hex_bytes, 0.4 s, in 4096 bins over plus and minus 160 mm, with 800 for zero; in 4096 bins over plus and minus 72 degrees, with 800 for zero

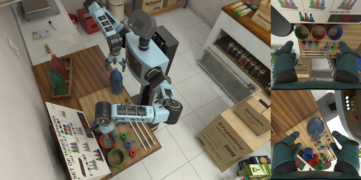R -67 890 736, 0 100 0, 100 0 -1, 83, tips 18 -50 131, 19 49 131, -19 49 131, -19 -49 131. L -86 876 311, 0 100 0, -50 0 87, 112, tips 19 66 131, 19 -66 131, -19 -66 131, -19 66 131. Base. Camera 1165, 5 84 54, 100 -7 0

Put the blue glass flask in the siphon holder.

7FE803AF1800800800412800800800800800800800800800800800800800800800800800800000800800800800800800800800800800800800800800800
